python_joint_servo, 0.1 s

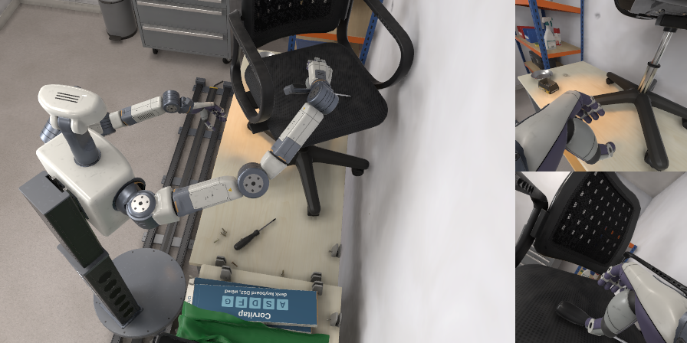R joints 101 38 -51 41 -78 70 150, 741 -316 635, 36 41 -84, 70 47 53, 61, tips 15 8 124, 21 84 125, 4 84 125, -12 85 121, -27 87 109. L joints 36 24 -39 100 39 -55 59, 617 16 238, 7 -69 -72, -100 -3 -7, 50, tips 15 -15 124, 21 -79 125, 4 -79 125, -13 -80 122, -27 -82 110. Torso joints 747. Base. Camera -241 -912 1736, 43 36 -83, 66 -75 3
right.servo_j([1.763, 0.657, -0.884, 0.716, -1.364, 1.223, 2.612])
right.gripper.move(0.061)
right.move_thumb(0.015, 0.008, 0.124)
right.move_index(0.021, 0.084, 0.125)
right.move_middle(0.004, 0.084, 0.125)
right.move_ring(-0.012, 0.085, 0.121)
right.move_little(-0.027, 0.087, 0.109)
left.servo_j([0.636, 0.425, -0.675, 1.743, 0.677, -0.954, 1.036])
left.gripper.move(0.050)
left.move_thumb(0.015, -0.015, 0.124)
left.move_index(0.021, -0.079, 0.125)
left.move_middle(0.004, -0.079, 0.125)
left.move_ring(-0.013, -0.080, 0.122)
left.move_little(-0.027, -0.082, 0.110)
torso.move(0.747)
base.move(0.000, 0.000, 0.000)

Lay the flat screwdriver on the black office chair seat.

right.servo_j([1.809, 0.741, -0.873, 0.814, -1.346, 1.304, 2.678])
right.gripper.move(0.060)
right.move_thumb(0.015, 0.009, 0.124)
right.move_little(-0.027, 0.086, 0.109)
left.servo_j([0.636, 0.425, -0.675, 1.744, 0.675, -0.955, 1.037])
left.move_thumb(0.015, -0.014, 0.124)
left.move_index(0.021, -0.078, 0.125)
left.move_ring(-0.013, -0.079, 0.122)
left.move_little(-0.027, -0.081, 0.110)
